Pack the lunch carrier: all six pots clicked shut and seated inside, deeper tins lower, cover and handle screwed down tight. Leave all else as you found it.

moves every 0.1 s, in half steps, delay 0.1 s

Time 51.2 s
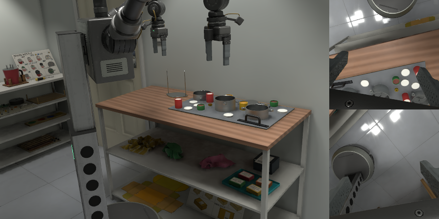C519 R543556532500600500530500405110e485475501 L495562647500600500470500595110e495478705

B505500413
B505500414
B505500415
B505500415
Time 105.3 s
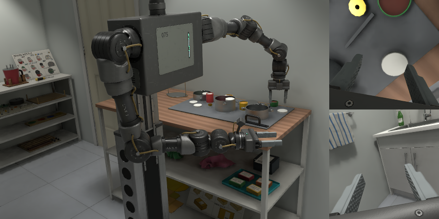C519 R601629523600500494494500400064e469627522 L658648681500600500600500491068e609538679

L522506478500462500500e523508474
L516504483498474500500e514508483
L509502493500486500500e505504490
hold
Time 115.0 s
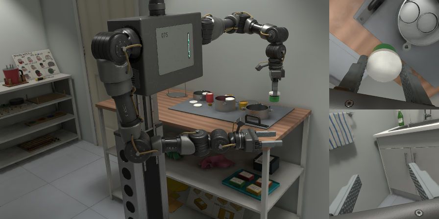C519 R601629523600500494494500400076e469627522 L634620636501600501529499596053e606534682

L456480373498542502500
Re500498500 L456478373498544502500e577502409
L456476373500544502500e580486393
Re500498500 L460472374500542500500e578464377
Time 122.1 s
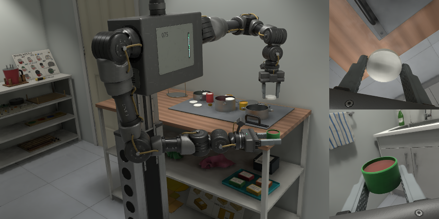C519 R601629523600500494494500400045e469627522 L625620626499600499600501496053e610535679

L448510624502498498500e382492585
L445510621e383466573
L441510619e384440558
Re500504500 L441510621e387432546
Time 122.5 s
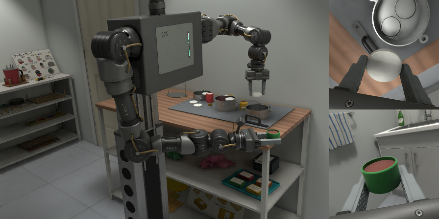C519 R601629523600500494494500400045e469626522 L612623655500600500600500497053e579531700

L443508619e386450536
L443508619500498500500e387470528
L441510619e388482522
L441512619e400486513
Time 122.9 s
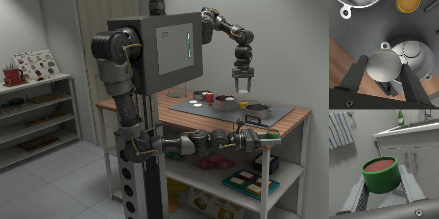C519 R601629523600500494494500400045e469627522 L600625680500600499600500498053e556523706

L441512617e407492507
L441512619502498500500
L441512619
L441510619
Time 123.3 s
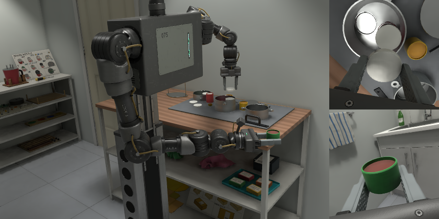C519 R601629523600500494494500400045e469627522 L588628704500600500600500499053e540521706

L441510621
L443510621e470508499
L445510613
L448510608502498500500
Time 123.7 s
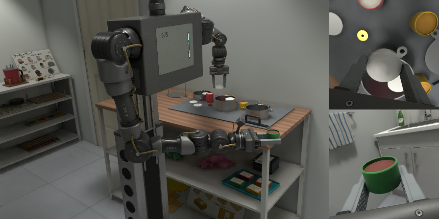C519 R601629523600500494494500400045e469627522 L578630726500600500600500499053e534521706

L453508592
L465506573
L475506552
L483504535
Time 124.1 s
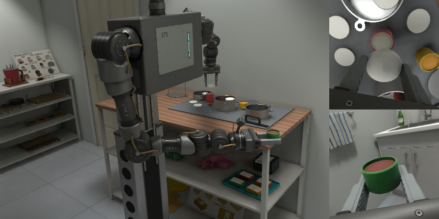C519 R601629523600500494494500400045e469627522 L568632745500600500600500499053e535525707

L492500517
hold
hold
hold
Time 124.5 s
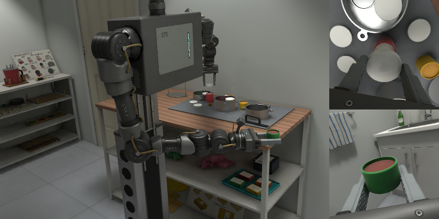C519 R601629523600500494494500400045e469627522 L567632748500600500600500499053e536526707

hold
hold
L500500498
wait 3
L500518500498500500500
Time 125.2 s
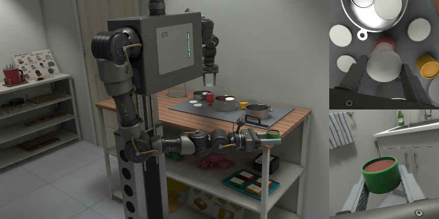C519 R601629523600500494494500400045e469627522 L567632747500600500600500499053e536526707

L500536500
L502546500
L500542500
L500534500
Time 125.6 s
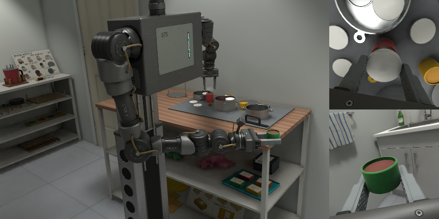C519 R601629523600500494494500400045e469627522 L568640747500600499600500500053e538532707

L500526500
L500520500
L498518500
L500516500
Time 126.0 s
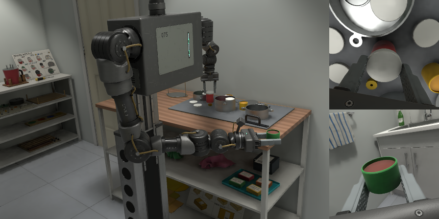C519 R601629523600500494494500400045e469627522 L568644747500600499600500499053e539536707

L500516500
L500516500
L500522500
L500522500
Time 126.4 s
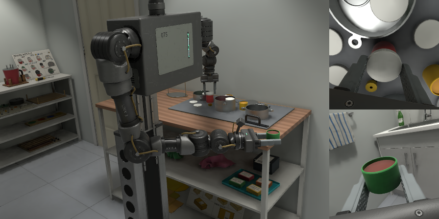C519 R601629522600500494494500400045e469627522 L568646747500600500600500499053e539538707

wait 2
L500504500
L500486500
L500466496498498500500
L501448490500492500500
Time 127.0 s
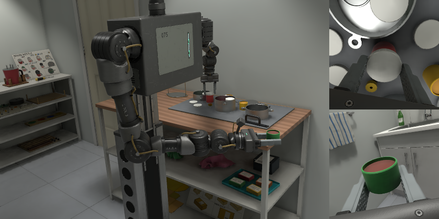C519 R601629523600500494494500400045e469627522 L568645748500600499600500500053e538535707

L505442472500474500500
L510446453500456500500
L516448433500434500500
L521450422500420500500
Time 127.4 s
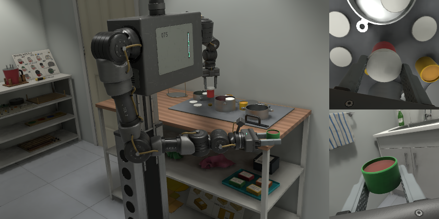C519 R601629523600500494494500400045e469627522 L569633741500600500597500523053e531527706

L522458414500412500500e472462493
L522470412500410500500e501446494
L522484412498412500500e523440494
L522496420498420498500e529452495
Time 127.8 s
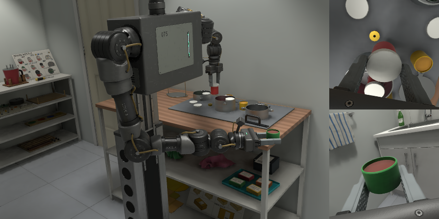C519 R601629523600500494494500400045e469627522 L574626723500600501566499575053e529517705

L518498433498432498500e533458495
L513500449498446500500e532468497
L508500463498462500500e530476497
L504500474500476500500e518486498
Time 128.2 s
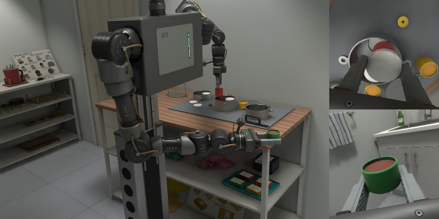C519 R601629523600500494494500400045e469627522 L577625710500600500527500596053e535510704

L503500486500488500500
hold
hold
hold
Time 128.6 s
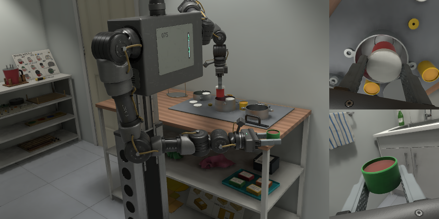C519 R601629523600500494494500400045e469627522 L578626708500600500519500598053e536510704

L498500500
L498512500
L498526500
L498540500
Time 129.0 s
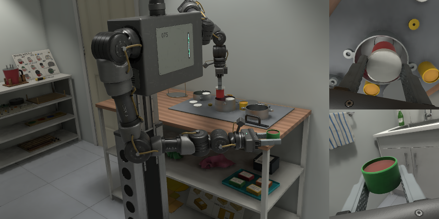C519 R601629523600500494494500400045e469627522 L578628708500600500519500598053e537512705

L500550502
L500552500
L500550500
L500540498
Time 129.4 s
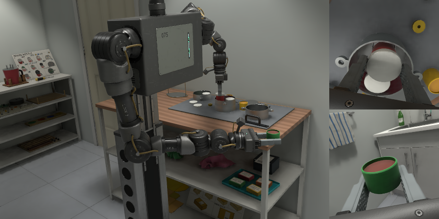C519 R601629523600500494494500400045e469627522 L578639708500600500519500598053e539520706

L500530500
L498520500
L498514500
L500510498
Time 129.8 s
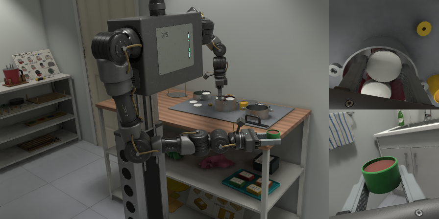C519 R601629523600500494494500400045e469627522 L577644708500600500519500598053e540524707

L500508500
L500504500
hold
hold
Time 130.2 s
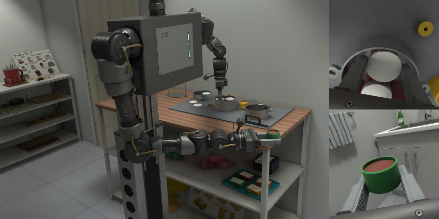C519 R601629523600500494494500400045e469627522 L578645708500600500519500598053e541525707

L500500500
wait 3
L500500500500500500510
L500500500500500500508
hold
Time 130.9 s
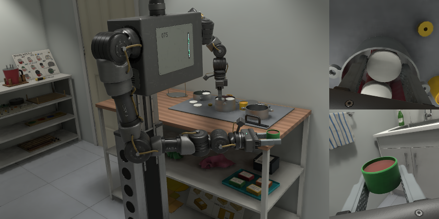C519 R601629523600500494494500400045e469627522 L578645708500600500519500598053e541525707

hold
hold
L500492500
L500482500
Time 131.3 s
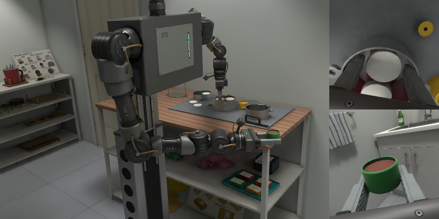C519 R601629523600500494494500400045e469627522 L578644708500600500519500598061e541525707

L498472500
L500466498
L500470500
L500478498
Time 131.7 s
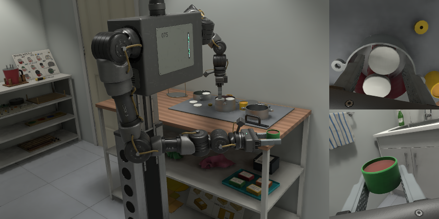C519 R601629523600500494494500400045e469627522 L578638708500600500519500598061e540520706

L498486500
hold
L500500500
hold
L500500500
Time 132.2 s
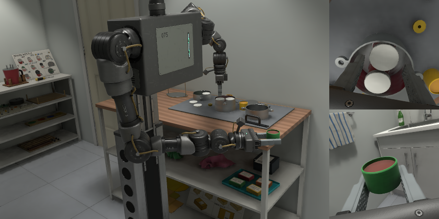C519 R601629523600500494494500400045e469627522 L578637708500600500519500598061e539518706

hold
hold
hold
L498500500
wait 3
B495500501
B483500503
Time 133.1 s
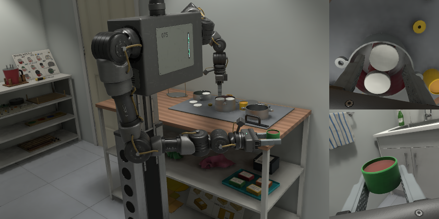C519 R601629523600500494494500400045e468627522 L577637708500600500519500598061e538518707

B469500506
L491500507 B457500510
B447499512
B441499513
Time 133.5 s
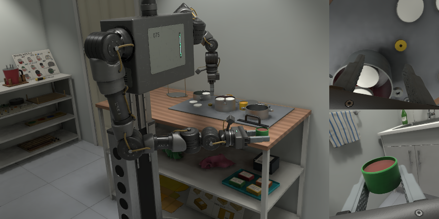C519 R589629537600500497497500400045e457627533 L560637722500600500516500599061e522518719

B438499512
B440499511
B445499511
B453500509
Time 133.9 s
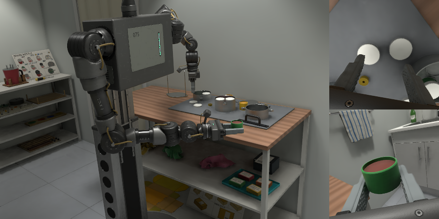C519 R570629558600500500500500400045e438627549 L534637742500600500513500599061e497518737

B462500507
L504498496 B475500505
B489500503
hold
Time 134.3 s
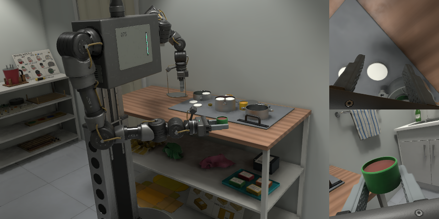C519 R561628567600500502502500400045e430627556 L523637750501600500511500599061e485518744

hold
hold
hold
hold
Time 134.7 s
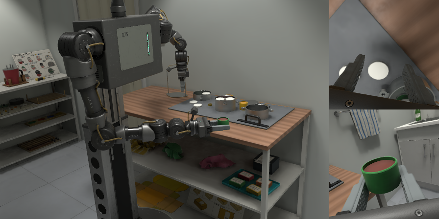C519 R562629566600500502502500400045e430627555 L524637749500600500511500599061e486518744

L507504493500514500507
L520510482500532500500
L533516469500552500500
L540522462500570500500
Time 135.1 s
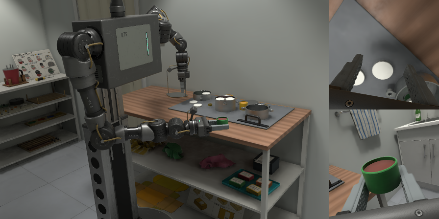C519 R562629566600500502502500400045e430627555 L527638746500600500532500595068e490519745

L546526454500582500500
L551530450500590500500
L551528450500588500500e570522499
L548526454500582500500
